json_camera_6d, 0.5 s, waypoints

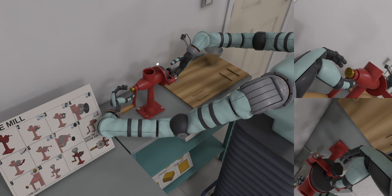R 120 -140 1305, -77 43 -47, -1 73 68, 49, tips 13 9 105, 20 70 106, 5 71 105. L -79 -27 1183, 77 -41 49, 63 61 -48, 42, tips 13 -12 104, 20 -66 105, 6 -67 105. Base. Camera 1779, 0 -75 -67
{"right": {"position": [0.120, -0.140, 1.305], "rotation": [-0.636, -0.529, 0.562, -0.007, 0.732, 0.681], "gripper": 0.049, "thumb": [0.013, 0.009, 0.105], "index": [0.020, 0.070, 0.106], "middle": [0.005, 0.071, 0.105]}, "left": {"position": [-0.079, -0.027, 1.183], "rotation": [0.100, -0.679, -0.728, 0.625, 0.612, -0.484], "gripper": 0.042, "thumb": [0.013, -0.012, 0.104], "index": [0.020, -0.066, 0.105], "middle": [0.006, -0.067, 0.105]}, "base": [0.000, 0.000, 0.000]}

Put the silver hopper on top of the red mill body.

{"right": {"position": [0.170, -0.163, 1.338], "rotation": [-0.792, -0.593, 0.144, -0.102, 0.360, 0.927], "gripper": 0.049, "thumb": [0.012, 0.008, 0.105], "index": [0.020, 0.070, 0.106], "middle": [0.005, 0.071, 0.106]}, "left": {"position": [-0.071, 0.001, 1.152], "rotation": [0.595, -0.469, -0.653, 0.459, 0.865, -0.203], "gripper": 0.043, "thumb": [0.013, -0.012, 0.104], "index": [0.020, -0.066, 0.105], "middle": [0.006, -0.067, 0.105]}, "base": [0.000, 0.000, 0.000]}
